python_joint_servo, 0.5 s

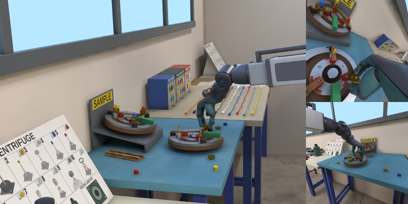R joints 19 82 49 -20 -50 33, 630 -240 923, -1 0 -100, 72 -70 -1, 30, tips 15 25 122, 24 70 123, 6 70 123, -9 31 78, -18 32 70. Torso joints 700. Base. Camera 369 1379 1369, 28 -94 -21, -96 -27 -4
arm.servo_j([0.338, 1.426, 0.049, -0.343, -0.870, 0.580])
arm.gripper.move(0.030)
arm.move_thumb(0.015, 0.025, 0.122)
arm.move_index(0.024, 0.070, 0.123)
arm.move_middle(0.006, 0.070, 0.123)
arm.move_ring(-0.009, 0.031, 0.078)
arm.move_little(-0.018, 0.032, 0.070)
torso.move(0.700)
base.move(0.000, 0.000, 0.000)

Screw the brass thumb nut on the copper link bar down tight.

arm.servo_j([0.535, 1.435, 0.081, 0.524, -1.014, -0.972])
arm.move_index(0.024, 0.071, 0.122)
arm.move_little(-0.018, 0.033, 0.071)
